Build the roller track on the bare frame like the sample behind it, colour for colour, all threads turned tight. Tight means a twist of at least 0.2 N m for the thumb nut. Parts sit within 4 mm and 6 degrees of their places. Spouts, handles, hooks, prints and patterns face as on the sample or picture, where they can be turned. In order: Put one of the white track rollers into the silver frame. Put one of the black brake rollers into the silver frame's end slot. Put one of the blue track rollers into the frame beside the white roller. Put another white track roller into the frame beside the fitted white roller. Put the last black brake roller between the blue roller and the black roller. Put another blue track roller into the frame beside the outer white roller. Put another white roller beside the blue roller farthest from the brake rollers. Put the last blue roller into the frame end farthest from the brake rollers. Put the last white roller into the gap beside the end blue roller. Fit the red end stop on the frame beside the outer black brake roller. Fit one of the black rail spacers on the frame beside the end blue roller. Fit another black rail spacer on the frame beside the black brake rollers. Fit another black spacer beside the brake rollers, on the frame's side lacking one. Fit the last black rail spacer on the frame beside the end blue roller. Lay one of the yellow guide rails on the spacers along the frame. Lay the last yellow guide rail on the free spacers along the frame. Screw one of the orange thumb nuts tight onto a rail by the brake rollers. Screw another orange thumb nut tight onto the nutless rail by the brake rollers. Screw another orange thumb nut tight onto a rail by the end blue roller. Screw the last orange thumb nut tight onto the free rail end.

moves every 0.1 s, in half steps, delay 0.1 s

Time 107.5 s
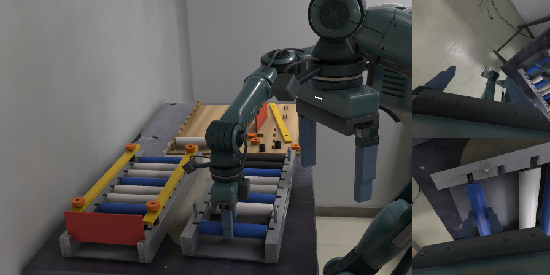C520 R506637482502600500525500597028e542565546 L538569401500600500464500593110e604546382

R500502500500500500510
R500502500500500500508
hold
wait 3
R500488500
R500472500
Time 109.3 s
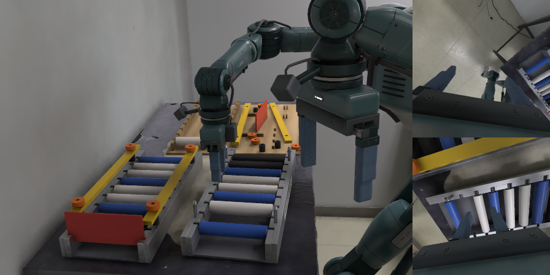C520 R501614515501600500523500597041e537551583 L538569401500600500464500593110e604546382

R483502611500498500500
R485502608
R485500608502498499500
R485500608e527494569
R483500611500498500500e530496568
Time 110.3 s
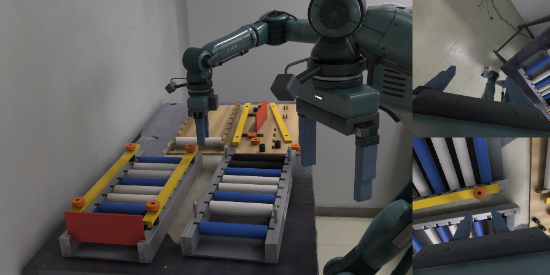C520 R492615572501600500520500598041e551551619 L538569401500600500464500593110e604547382

R483500609e529504537
R483502609500498500500e527504531
R485506608e523506526
R485510608e519508521
R484518606501498502500e513508515
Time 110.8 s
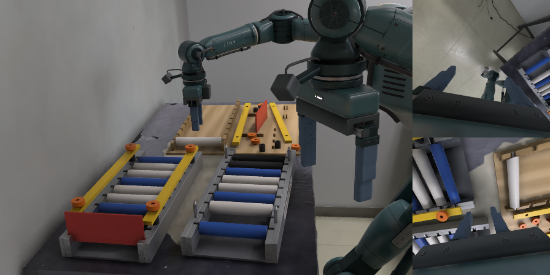C520 R488615601501600499518500598041e558552627 L538569401500600500464500593110e604546382

R483528602e507516508
R487540584503498501500
R491550564
R495544535
R496530514
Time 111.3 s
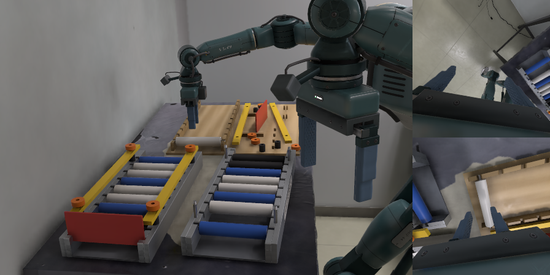C520 R485626623500600500517500599041e558557628 L538569401500600500464500593110e604546382

R498516501
hold
hold
hold
hold
R500500500
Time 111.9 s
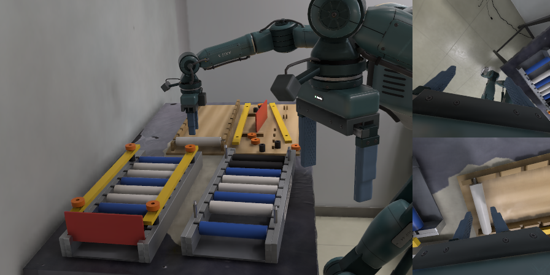C520 R484628624500600500517500599041e558558627 L538569401500600500464500593110e604546382

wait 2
R502508499
R506520498499500498500
R508536499
R508546498
R504542499500502500500
R502528499
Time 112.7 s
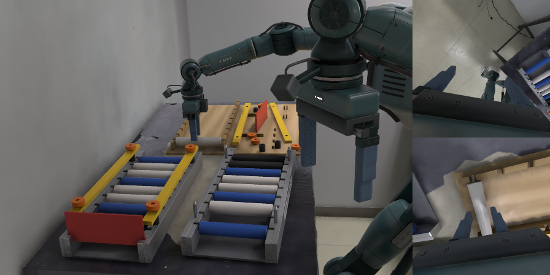C520 R486636623501600500517500599041e558562627 L538569401500600500464500593110e604546382

R501512502
R500504500
hold
R500500500
R500500500500500500482
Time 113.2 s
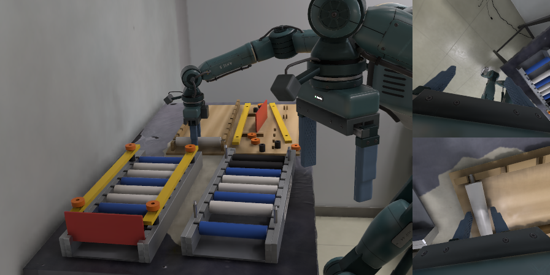C520 R486638623500600500518500598041e558563627 L538569401500600500464500593110e604546382

hold
hold
hold
R500498500
R500488500500500500493
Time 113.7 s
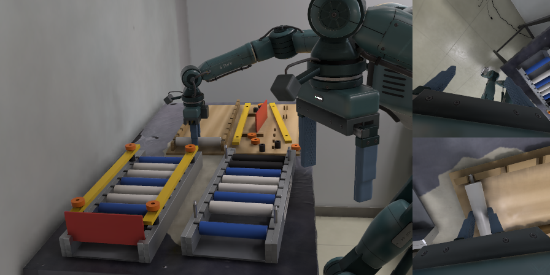C520 R486638623500600500518500598029e558563627 L538569401500600500464500593110e604546382

R500472500
R501446497498500501504
R501424489
R505416463
R511424436
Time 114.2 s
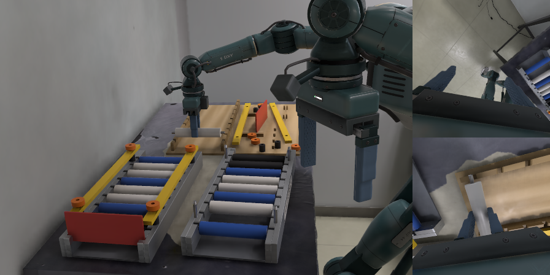C520 R486626622500600499518501598028e560556629 L538569401500600500464500593110e604546382

R516442413501502497500
R518460400e495472491
R519476391
R521484390498502501500
R521492390
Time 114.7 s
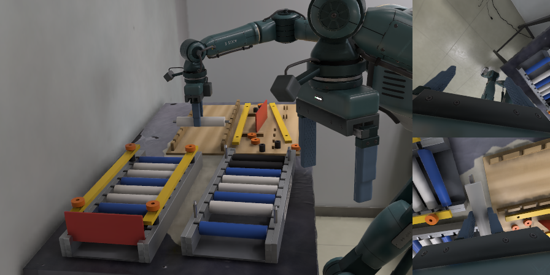C520 R491614597501600500519500598028e558551627 L538569401500600500464500593110e603547382

R519496389
R519500389499502498500
R519500389
R520500388
R520498388500502500500
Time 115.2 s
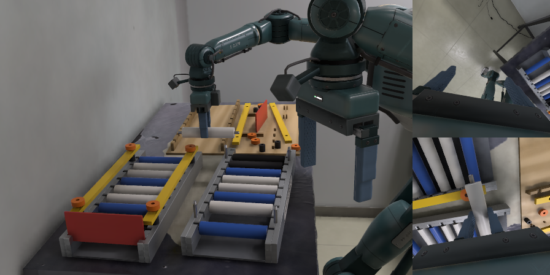C520 R496613568501600500521500598028e550550617 L538569401500600500464500593110e603547382

R519498391e463490438
R519500391498502501500
R519500391498502501500
R521500390
R519498389500502500500
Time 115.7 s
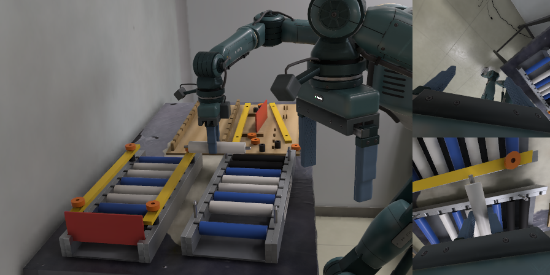C520 R501613539501600499522500597028e541549599 L538569401500600500464500593110e604547382

R519500389
R519504391500502500500
R519510391
R520520393498502501500
R519530397
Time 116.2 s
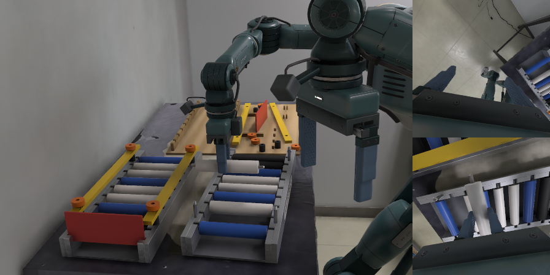C520 R506615510502600500524500597028e536551576 L538569401500600500464500593110e604547382

R515546417
R510556440
R507548468
R503532489
R499516498
